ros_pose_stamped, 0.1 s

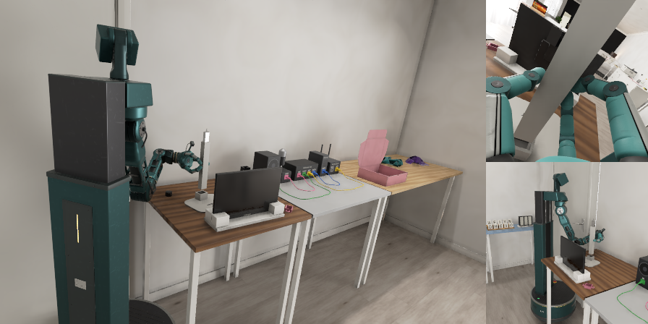R 435 -154 974, -37 -93 1, -93 37 0, 26, tips 0 -40 152, 10 6 147, -10 6 148. Base. Camera -874 -708 1408, 93 24 -27, 28 -95 11
pose: {position: {x: 0.4349, y: -0.1541, z: 0.9738}, orientation: {x: 0.393, y: -0.581, z: 0.399, w: 0.590}}
gripper: {position: 0.0261}
thumb: {thumb_x: 0.0000, thumb_y: -0.0403, thumb_z: 0.1525}
index: {index_x: 0.0104, index_y: 0.0060, index_z: 0.1468}
middle: {middle_x: -0.0101, middle_y: 0.0058, middle_z: 0.1483}
base: {forward: 0.0000, left: 0.0000, turn_left: 0.000}

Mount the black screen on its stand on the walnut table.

pose: {position: {x: 0.4335, y: -0.1543, z: 0.9659}, orientation: {x: 0.386, y: -0.581, z: 0.401, w: 0.594}}
gripper: {position: 0.0113}
thumb: {thumb_x: 0.0000, thumb_y: 0.0034, thumb_z: 0.1324}
index: {index_x: -0.0153, index_y: -0.0092, index_z: 0.1234}
middle: {middle_x: 0.0195, middle_y: -0.0114, middle_z: 0.1198}
